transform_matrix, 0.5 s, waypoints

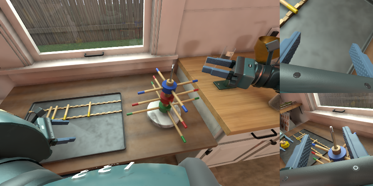R 542 -54 376, 19 98 -7, 98 -19 0, 56. L 260 425 96, 61 -38 -70, -55 -84 -3, 88. Base. Head 21 45. Camera 105 29 618, 66 25 -71, 36 -93 0
right matrix: 0.019 0.981 0.192 0.542 0.069 -0.193 0.979 -0.054 0.997 -0.005 -0.071 0.376; gripper: 0.056
left matrix: 0.573 -0.549 0.609 0.260 -0.399 -0.836 -0.378 0.425 0.716 -0.026 -0.698 0.096; gripper: 0.088
base: 0.000 0.000 0.000
head: 0.364 0.786

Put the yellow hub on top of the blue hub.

left matrix: 0.554 -0.437 0.709 0.164 -0.278 -0.900 -0.337 0.550 0.785 -0.010 -0.619 0.117
head: 0.361 0.785
